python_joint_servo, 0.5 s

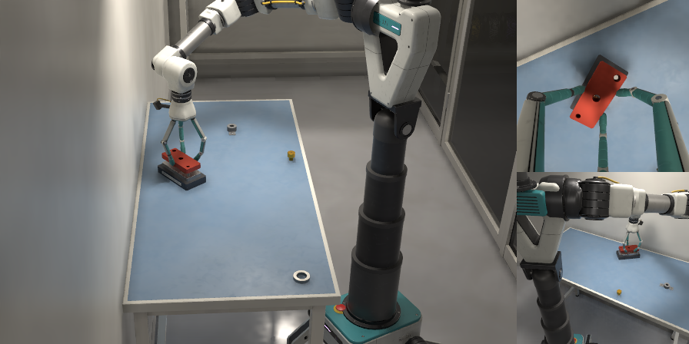R joints 69 67 -92 86 -98 68 7, 487 -402 916, 0 0 -100, -97 -24 0, 63, tips 0 -45 199, 28 18 199, -29 17 199. Torso joints 526. Base. Camera 1282 1504 2113, -42 -75 -52, -88 48 1
arm.servo_j([1.201, 1.162, -1.609, 1.493, -1.702, 1.187, 0.115])
arm.gripper.move(0.063)
arm.move_thumb(0.000, -0.045, 0.199)
arm.move_index(0.028, 0.018, 0.199)
arm.move_middle(-0.029, 0.017, 0.199)
torso.move(0.526)
base.move(0.000, 0.000, 0.000)

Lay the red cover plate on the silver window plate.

arm.servo_j([1.183, 1.152, -1.612, 1.477, -1.706, 1.165, 0.111])
arm.gripper.move(0.047)
arm.move_thumb(0.000, -0.023, 0.196)
arm.move_index(0.022, 0.002, 0.196)
arm.move_middle(-0.025, 0.002, 0.197)
